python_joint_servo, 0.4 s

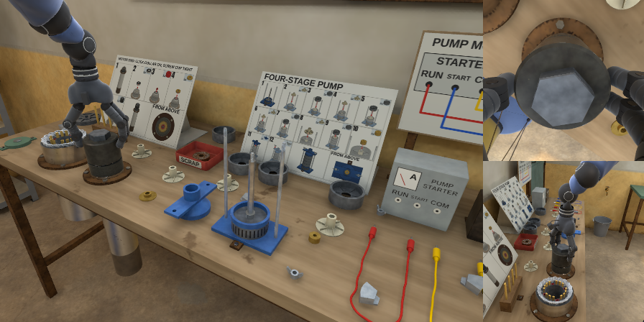R joints 142 -8 -136 102 -28 41 -122, 677 177 112, 1 0 -100, 80 -60 0, 91, tips 0 -60 177, 15 54 178, -15 54 179. Torso joints 480. Camera 407 -684 486, 62 63 -48, 72 -69 2
arm.servo_j([2.486, -0.140, -2.371, 1.780, -0.485, 0.714, -2.127])
arm.gripper.move(0.091)
arm.move_thumb(0.000, -0.060, 0.177)
arm.move_index(0.015, 0.054, 0.178)
arm.move_middle(-0.015, 0.054, 0.179)
torso.move(0.480)

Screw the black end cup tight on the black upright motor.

arm.servo_j([2.442, -0.103, -2.303, 1.774, -0.600, 0.696, -1.748])
arm.gripper.move(0.072)
arm.move_thumb(0.000, -0.026, 0.172)
arm.move_index(0.015, 0.028, 0.175)
arm.move_middle(-0.015, 0.029, 0.175)
